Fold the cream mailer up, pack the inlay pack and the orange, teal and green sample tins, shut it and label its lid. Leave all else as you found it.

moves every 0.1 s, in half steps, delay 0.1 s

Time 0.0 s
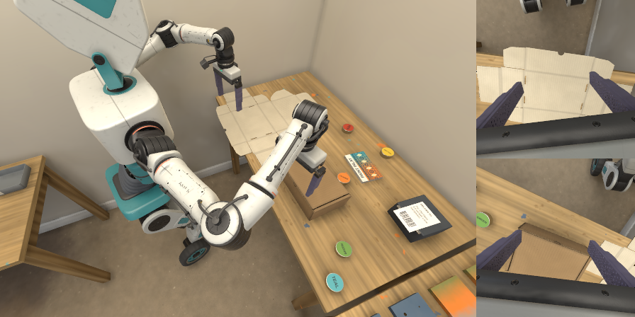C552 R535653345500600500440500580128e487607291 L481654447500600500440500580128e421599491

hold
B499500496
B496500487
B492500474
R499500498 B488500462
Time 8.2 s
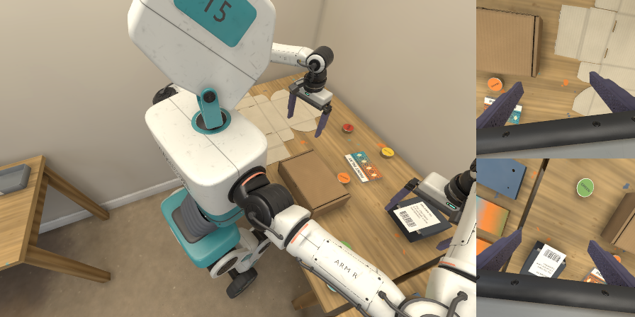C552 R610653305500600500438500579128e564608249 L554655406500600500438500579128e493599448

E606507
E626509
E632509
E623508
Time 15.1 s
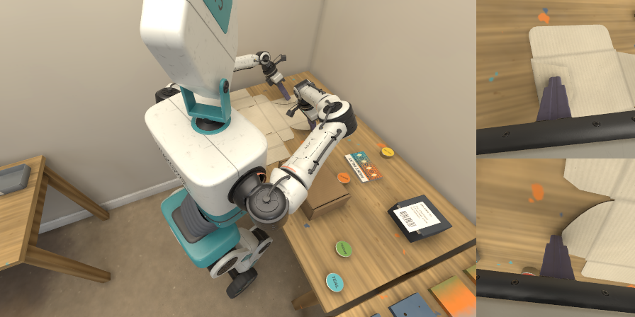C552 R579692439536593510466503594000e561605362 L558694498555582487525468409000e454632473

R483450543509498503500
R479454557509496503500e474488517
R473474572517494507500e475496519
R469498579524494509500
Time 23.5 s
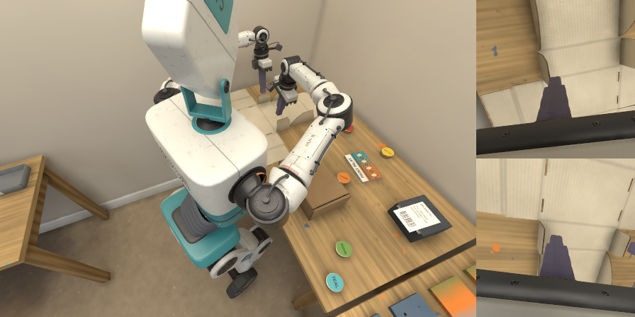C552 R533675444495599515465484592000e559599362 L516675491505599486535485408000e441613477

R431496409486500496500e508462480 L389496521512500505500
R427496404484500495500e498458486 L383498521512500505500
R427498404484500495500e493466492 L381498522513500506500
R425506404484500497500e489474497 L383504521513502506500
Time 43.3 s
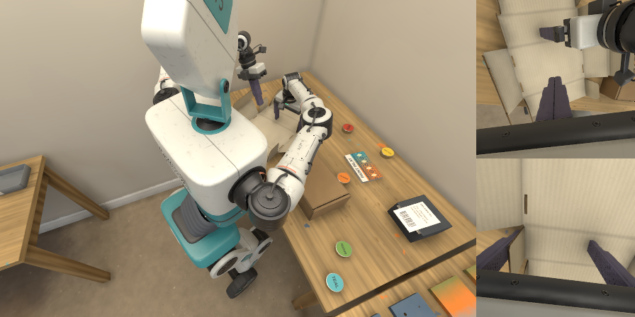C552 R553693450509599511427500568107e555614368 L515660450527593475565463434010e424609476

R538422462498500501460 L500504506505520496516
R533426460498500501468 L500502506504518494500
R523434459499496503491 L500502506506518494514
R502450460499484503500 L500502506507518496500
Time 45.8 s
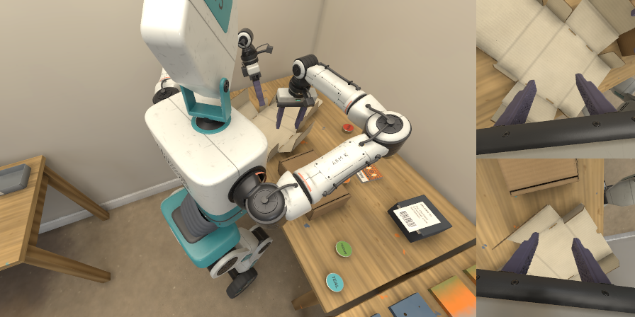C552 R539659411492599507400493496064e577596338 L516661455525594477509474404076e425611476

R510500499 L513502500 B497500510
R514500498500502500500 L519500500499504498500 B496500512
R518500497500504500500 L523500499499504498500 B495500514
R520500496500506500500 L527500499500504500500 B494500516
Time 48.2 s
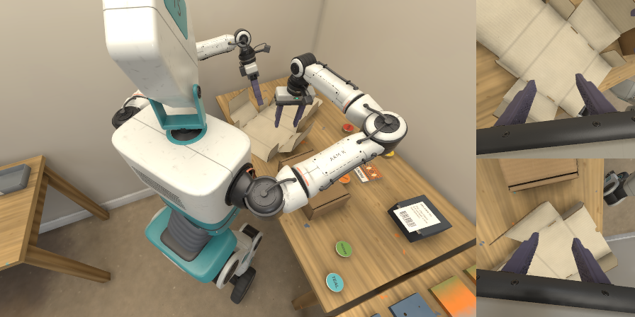C552 R538659412492599507400493494064e578598340 L515662456525594477510474404076e426609452

R506500494500504500500 L510500496
R506500496 L508500496
R502500498
R500500498
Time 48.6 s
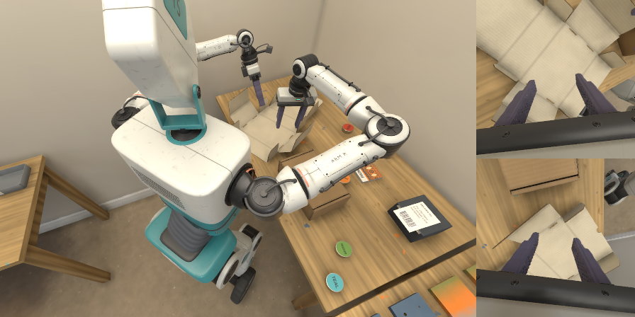C552 R539659411492599507400493496064e578598339 L516662455525594477508474404076e428608451

L500500500
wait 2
E493500
E471500
E440500
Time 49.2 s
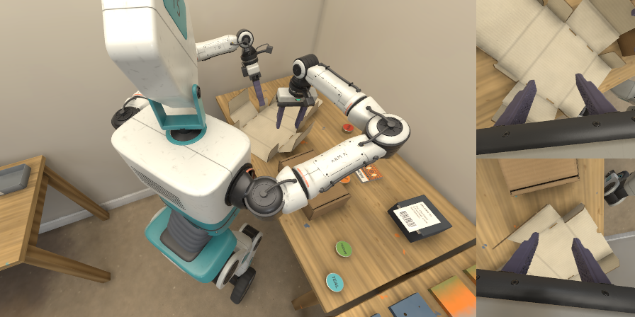C552 R539659411492599507400493496064e578598339 L516662455525594477508474404076e428608451

E411500
E396500
E400500
E425500
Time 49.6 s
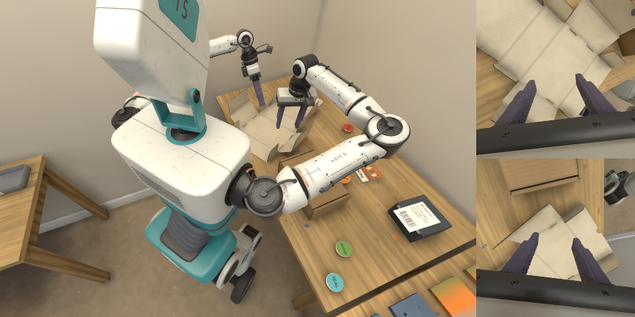C552 R539659411492599507400493496064e578598339 L516662455525594477508474404076e428608451

hold
hold
hold
hold
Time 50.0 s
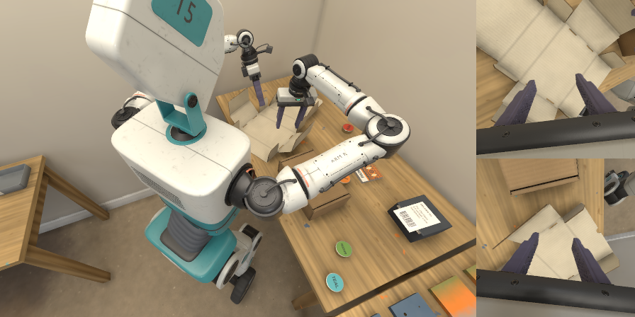C552 R539659411492599507400493496064e578598339 L516662455525594477508474404076e428608451

hold
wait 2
R500504500 L500504500
R500514500e500514500 L500514500e500514500
R500526500e500528500 L500526500e500528500
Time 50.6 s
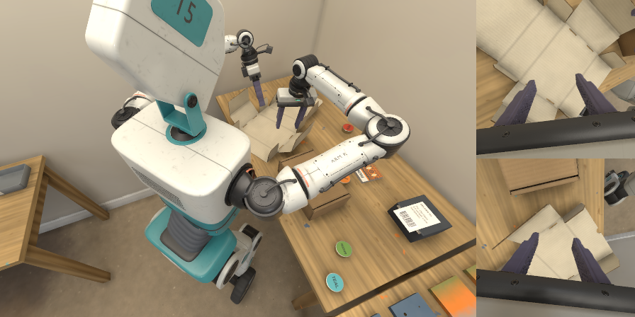C552 R539660411492599507400493496064e578599339 L516662455525594477508474404076e428609451

R500528500e500530500 L500528500e500530500
R500516500e500518500 L500516500e502518499
L500504500
R500500500
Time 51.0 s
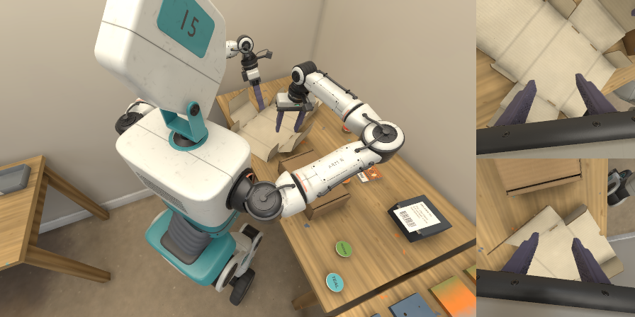C552 R539664411492599507400493496064e578604339 L516667455525594477508474404076e428614451

hold
L500502500
R500502500500500500505 L500502500500500500514
R490504492502484499500 L512512489504514495500
R476510482503460498511 L528530474508536487528
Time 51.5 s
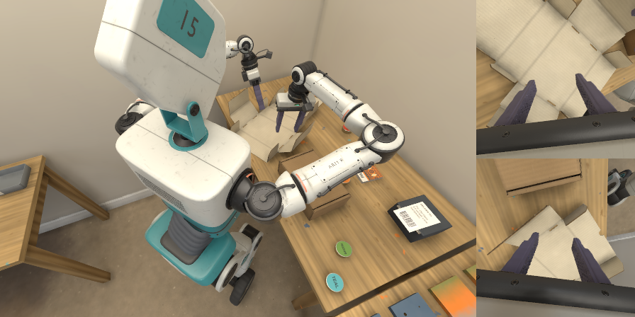C552 R539665411492599507400493494064e578604339 L517667455525594477507475404076e428615451

R469516475505446497500 L539542462512550482500
R465518473504442495506 L542544459513554479519
R466518475504440495500e502506499 L544544458513556479500
R470520477503440498503e502506499 L544546458513556479509
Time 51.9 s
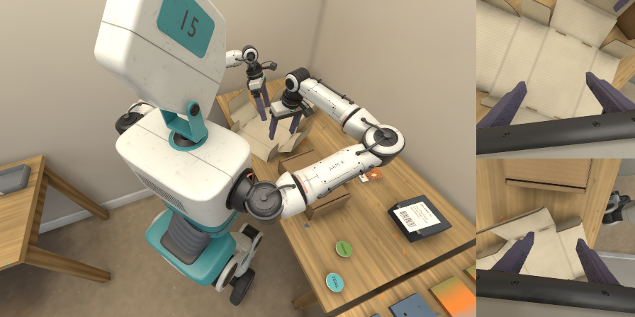C552 R533668406493599507408496460081e579606338 L524675447528593475473483405119e431620451

R477526480503450498500 L541550460511550481500
R479534483503462498500 L534554468510542483500
R484546487502478499500 L521556481508528490500
R491556494500492500500 L509556492504512495500
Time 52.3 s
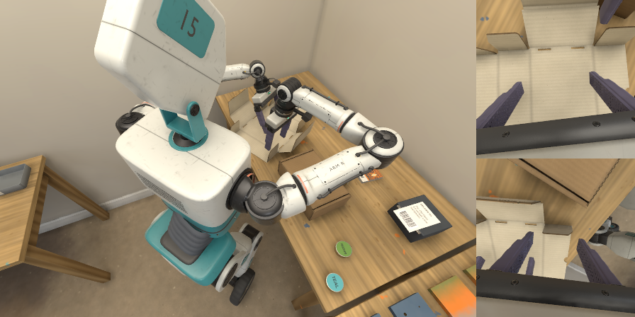C552 R526675401492599507432500427084e580610338 L533688438531591472435498424128e438629448

R496560498 L502550499
R498558501 L500540500
R501540502 L500524500
R503518501 L500522500
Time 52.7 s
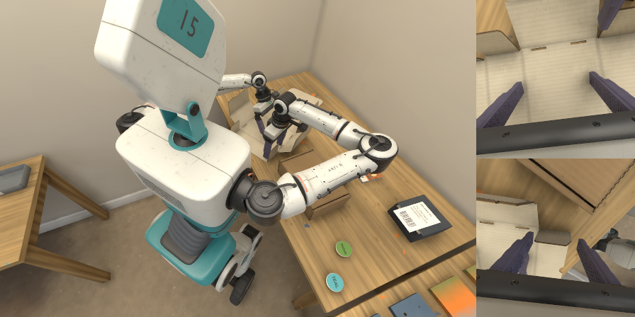C552 R526686401492599507433500426084e580615339 L534696438532590471433500426128e438633448

hold
hold
hold
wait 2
R502500503
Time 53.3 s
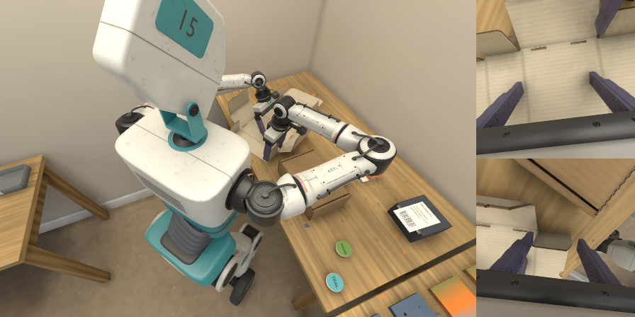C552 R526688400492599507433500426084e580617339 L534696438532590471433500426128e438633447

hold
R502500503
hold
hold
R509498510 L500528500
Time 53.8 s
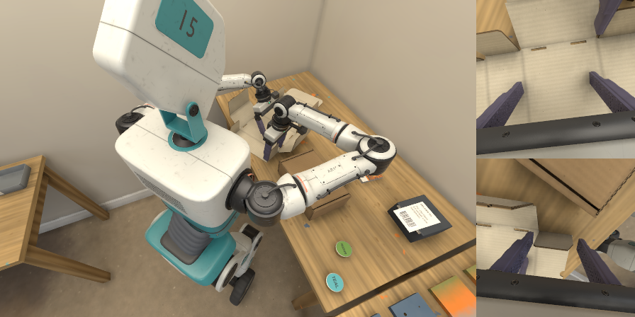C552 R526688401492599507433500426084e580617339 L534696438532590471433500426128e438633447

R519492521 L500534500
R524482525
R526474528 L500536500
R530474533e496482505
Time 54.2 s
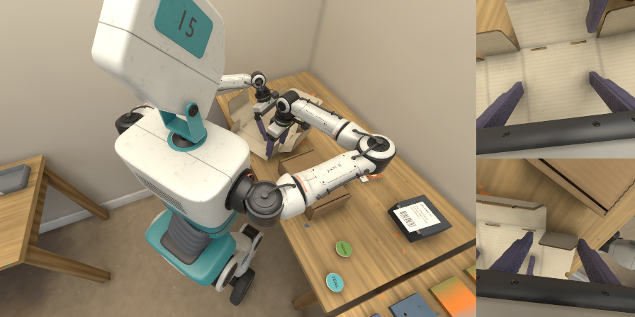C552 R529685404492599506433499426085e580616340 L534696438532590471433500426128e438633447

R536478539
R539482544
R540490545
R542498544
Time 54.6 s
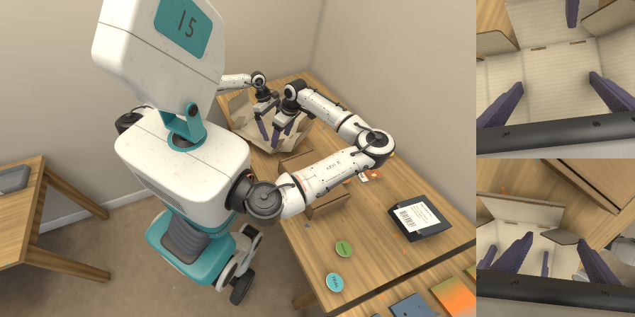C552 R535679411491599506433498426086e579613342 L534696438532590471433500426128e438633447

R542506544
R540516541
R536522536 L499530498
R531526532 L499502498
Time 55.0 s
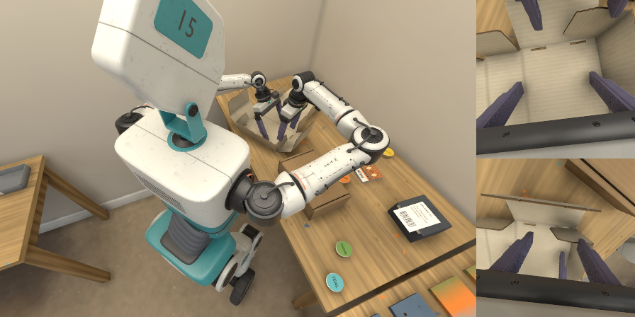C552 R542678419491599506433498426085e577613345 L534696438532590471433500426128e438633447

R527526525 L498466497
R515520514 L496428493
R508516504 L491408490500500500481
L478418478
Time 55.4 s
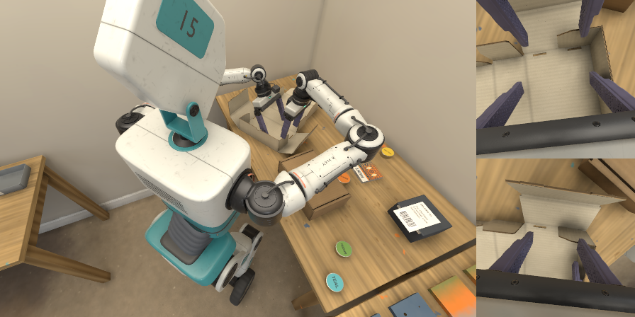C552 R546679423490599506433498426085e576615348 L533683436532591472433500426128e437626449

L469430465500500500473
L456456450
L448486441498500501490
L454524449e455502511
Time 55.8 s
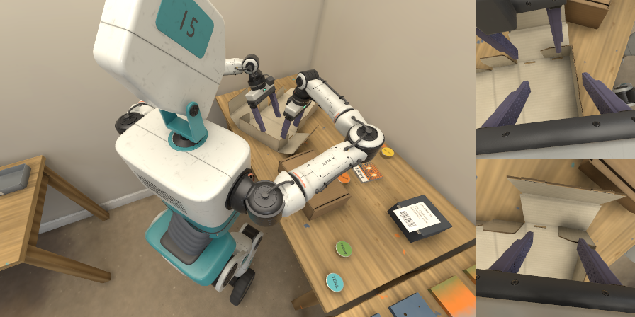C552 R546679423490599506433498426085e576615348 L523673426532591473434501425091e428622452

Re502502496 L465554463498502501494e468518507
L482568481
L496566493
L500542500
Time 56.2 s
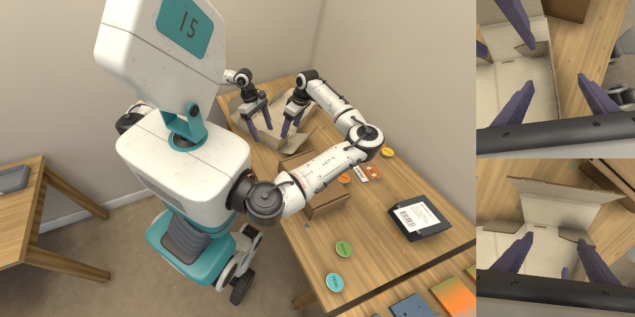C552 R546679423490599506433498426085e576615348 L518684421531591472433500426085e423625453

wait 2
L501502502500500500460
L501502502500500500460
L503502501500500500460
L503500501
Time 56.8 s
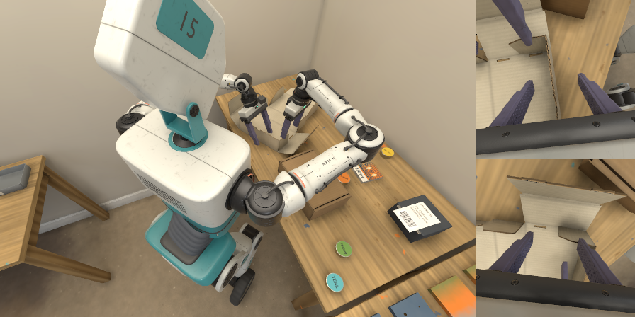C552 R546679423490599506433498426085e576615348 L518687421531591472433500426085e423628453

hold
L501500502500500500460
L500502500500500500460
L500502500500500500460
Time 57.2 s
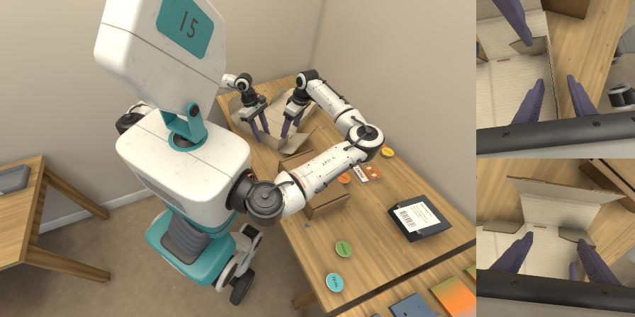C552 R546679423490599506433498426085e576615348 L518687421532591472433500426045e423628453

L501502502498500501460
L501502502498500501464
hold
hold
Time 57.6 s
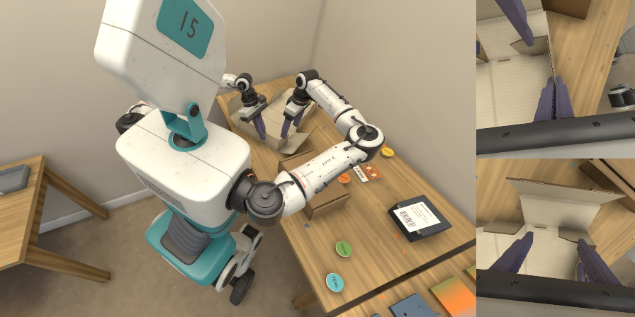C552 R546679423490599506433498426085e576615348 L519687421532591472433500425003e423628453

hold
hold
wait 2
R521486517 L499504498
R537464538 L499508498
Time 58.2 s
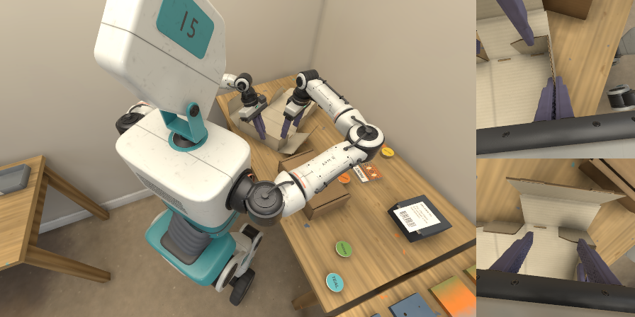C552 R546679424490599506433498426085e575614349 L519687421532590472434500425003e423628453

R548464557e475476534
R559482566
R564498570
R558514565
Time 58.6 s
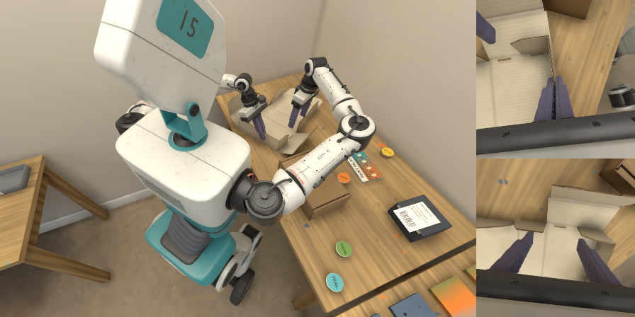C552 R558673436491599506433499426084e567612359 L519687421532591472433500425003e423628453

R536536543
R517558522
R508566509
R501560502
